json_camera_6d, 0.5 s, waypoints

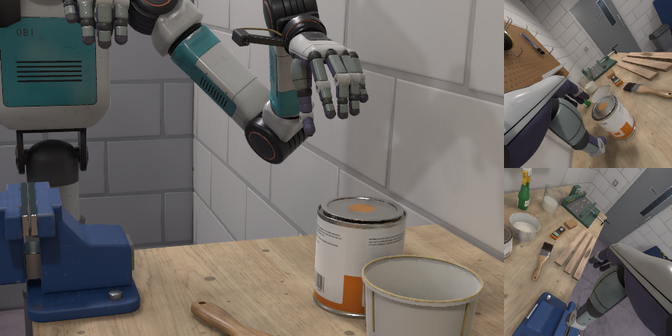R -159 -151 812, -2 97 25, 30 24 -92, 93, tips 15 -10 122, 21 103 119, 4 105 123, -13 105 119, -28 101 98. L 93 -67 974, 10 98 -16, -28 18 94, 75, tips 15 -2 122, 21 -92 122, 4 -93 123, -13 -93 119, -28 -92 103. Camera 379, 2 -97 -24
{"right": {"position": [-0.159, -0.151, 0.812], "rotation": [0.954, -0.052, 0.295, 0.299, 0.242, -0.923], "gripper": 0.093, "thumb": [0.015, -0.010, 0.122], "index": [0.021, 0.103, 0.119], "middle": [0.004, 0.105, 0.123], "ring": [-0.013, 0.105, 0.119], "little": [-0.028, 0.101, 0.098]}, "left": {"position": [0.093, -0.067, 0.974], "rotation": [-0.955, 0.051, -0.292, -0.278, 0.181, 0.943], "gripper": 0.075, "thumb": [0.015, -0.002, 0.122], "index": [0.021, -0.092, 0.122], "middle": [0.004, -0.093, 0.123], "ring": [-0.013, -0.093, 0.119], "little": [-0.028, -0.092, 0.103]}}

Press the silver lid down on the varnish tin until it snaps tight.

{"done": true}
